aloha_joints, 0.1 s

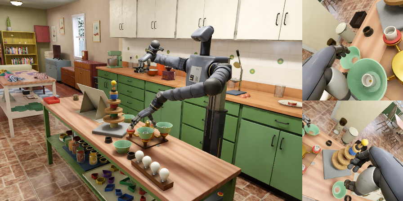R joints 103 65 -70 131 -96 88 -126, 429 -210 442, 0 0 -100, 98 21 0, 25, tips 15 27 125, 24 66 125, 6 67 125, -10 41 66, -22 39 59. L joints 81 42 -104 100 49 -46 56, 578 135 147, -1 0 -100, -93 36 1, 96, tips 16 23 117, 21 -117 117, 4 -117 119, -12 -118 115, -28 -113 96. Torso joints 747. Base. Camera 1111 1329 663, -42 -87 -26, -90 43 3
[1.421, 0.732, -1.817, 1.741, 0.851, -0.808, 0.980, 1.00, 0.016, 0.023, 0.117, 0.021, -0.117, 0.117, 0.004, -0.117, 0.119, -0.012, -0.118, 0.115, -0.028, -0.113, 0.096, 1.793, 1.135, -1.229, 2.291, -1.668, 1.540, -2.191, 0.26, 0.015, 0.027, 0.125, 0.024, 0.066, 0.125, 0.006, 0.067, 0.125, -0.010, 0.041, 0.066, -0.022, 0.039, 0.059, 0.747, 0.000, 0.000, 0.000]

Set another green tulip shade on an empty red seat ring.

[1.497, 0.700, -1.884, 1.580, 1.129, -0.643, 0.623, 1.00, 0.015, 0.023, 0.117, 0.021, -0.116, 0.118, 0.004, -0.117, 0.118, -0.012, -0.118, 0.115, -0.028, -0.114, 0.096, 1.794, 1.135, -1.228, 2.288, -1.666, 1.541, -2.194, 0.25, 0.015, 0.027, 0.125, 0.024, 0.066, 0.125, 0.006, 0.067, 0.125, -0.010, 0.041, 0.065, -0.021, 0.039, 0.059, 0.746, 0.000, 0.000, 0.000]
